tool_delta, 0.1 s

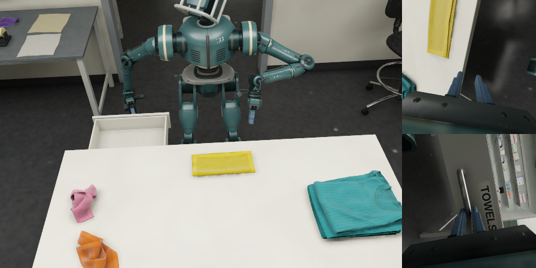R -465 1615 1746, 29 14 -95, 1 -99 -14, 14. L 201 1409 1472, -13 83 -54, -3 55 84, 29. Base. Camera 2281, -3 71 70, 100 4 0

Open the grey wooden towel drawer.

R501501499500500500526 L500500500500500500500 B500500500
